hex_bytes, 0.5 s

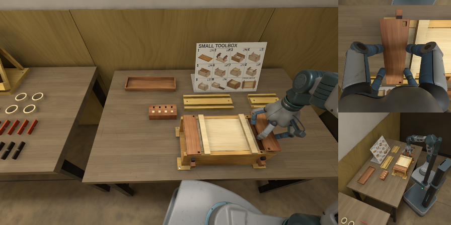R 410 556 319, 0 100 0, -72 0 69, 81, tips 0 -50 157, 50 0 157, 0 50 157, -50 0 157. Base. Head 22 54. Camera 1540, 0 81 59, 100 0 0

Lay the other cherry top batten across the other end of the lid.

80B80187D7EF8117FA980800800800800800800800800800800800800800800800800800
